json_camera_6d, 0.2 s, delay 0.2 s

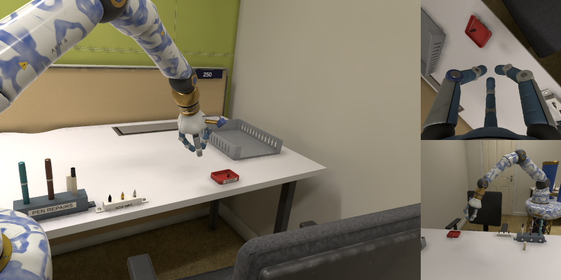R -38 27 969, 13 74 66, -74 51 -43, 18, tips 0 -17 146, 15 9 147, -15 8 146. Base. Camera 495, 9 -94 -34
{"arm": {"position": [-0.038, 0.027, 0.969], "rotation": [0.657, 0.429, -0.620, -0.742, 0.512, -0.432], "gripper": 0.018, "thumb": [0.000, -0.017, 0.146], "index": [0.015, 0.009, 0.147], "middle": [-0.015, 0.008, 0.146]}, "base": [0.000, 0.000, 0.000]}

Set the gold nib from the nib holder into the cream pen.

{"arm": {"position": [-0.116, 0.035, 0.913], "rotation": [0.725, 0.385, -0.571, -0.684, 0.499, -0.531], "gripper": 0.018, "thumb": [0.000, -0.017, 0.146], "index": [0.015, 0.009, 0.147], "middle": [-0.015, 0.008, 0.146]}, "base": [0.000, 0.000, 0.000]}
